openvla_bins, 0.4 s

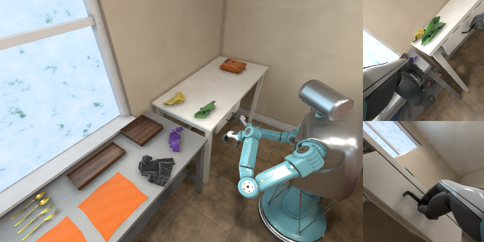R 433 -28 1603, -76 -19 62, -23 -82 -52, 0, tips 15 44 122, 20 51 123, 5 51 122. L 315 146 1207, -3 71 70, 70 52 -50, 51, tips 15 -14 124, 21 -79 125, 4 -80 126. Base. Camera 1759, -4 -76 -65

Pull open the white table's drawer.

139 133 122 128 128 128 0 128 128 128 128 128 128 128 128 128 128 128 128 128 128 128 135 128 128 128 128 128 128 128 128 128 128 128 128
